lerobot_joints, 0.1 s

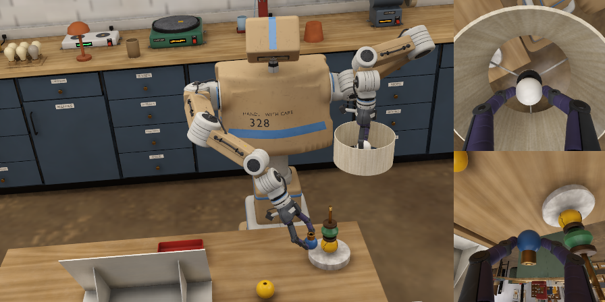R joints 98 0 -118 70 -31 6 19, 517 49 145, 28 49 -82, -86 51 1, 36, tips 0 -27 146, 0 26 146. L joints 151 44 -114 135 -73 43 154, 266 275 332, 0 -1 -100, -91 42 -1, 40, tips 0 28 146, 0 -29 147. Torso joints 496. Base. Camera 1934 -184 1328, -86 0 -51, 4 100 -7
{"right_j1.pos": 97.8, "right_j2.pos": 0.0, "right_j3.pos": -118.4, "right_j4.pos": 69.9, "right_j5.pos": -31.2, "right_j6.pos": 6.3, "right_j7.pos": 18.8, "right_grip.pos": 29, "right_thumb_x.pos": 0.0, "right_thumb_y.pos": -26.9, "right_thumb_z.pos": 145.6, "right_index_x.pos": 0.0, "right_index_y.pos": 25.7, "right_index_z.pos": 146.2, "left_j1.pos": 151.4, "left_j2.pos": 43.7, "left_j3.pos": -114.1, "left_j4.pos": 135.3, "left_j5.pos": -73.4, "left_j6.pos": 42.8, "left_j7.pos": 154.0, "left_grip.pos": 32, "left_thumb_x.pos": 0.0, "left_thumb_y.pos": 28.4, "left_thumb_z.pos": 145.6, "left_index_x.pos": 0.0, "left_index_y.pos": -28.6, "left_index_z.pos": 146.7, "t1.pos": 496.3, "forward.pos": 0.0, "left.pos": 0.0, "turn_left.pos": 0.0}

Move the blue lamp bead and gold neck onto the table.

{"right_j1.pos": 92.4, "right_j2.pos": -0.9, "right_j3.pos": -121.9, "right_j4.pos": 64.4, "right_j5.pos": -27.1, "right_j6.pos": 5.3, "right_j7.pos": 17.3, "right_grip.pos": 17, "right_thumb_x.pos": 0.0, "right_thumb_y.pos": -13.5, "right_thumb_z.pos": 141.8, "right_index_x.pos": 0.0, "right_index_y.pos": 6.6, "right_index_z.pos": 140.0, "left_j1.pos": 151.9, "left_j2.pos": 43.7, "left_j3.pos": -114.0, "left_j4.pos": 135.0, "left_j5.pos": -73.7, "left_j6.pos": 43.5, "left_j7.pos": 153.7, "left_grip.pos": 20, "left_thumb_x.pos": 0.0, "left_thumb_y.pos": 11.0, "left_thumb_z.pos": 140.2, "left_index_x.pos": 0.0, "left_index_y.pos": -2.6, "left_index_z.pos": 137.7, "t1.pos": 493.3, "forward.pos": 0.1, "left.pos": 0.2, "turn_left.pos": 0.0}
